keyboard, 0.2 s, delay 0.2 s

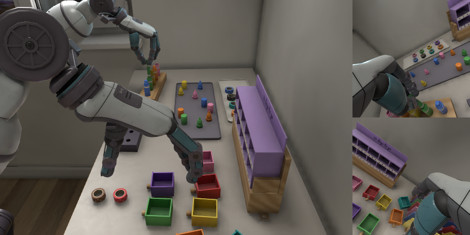R -60 326 345, 0 100 0, 100 0 -2, 119, tips 21 -14 152, 30 130 154, 6 130 155. L -127 391 1006, 6 100 1, -99 6 -14, 1, tips 22 -44 153, 34 -64 155, 9 -67 155. Base. Camera 554, -2 55 84, 100 4 0

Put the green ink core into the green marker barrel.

L> f20 x1
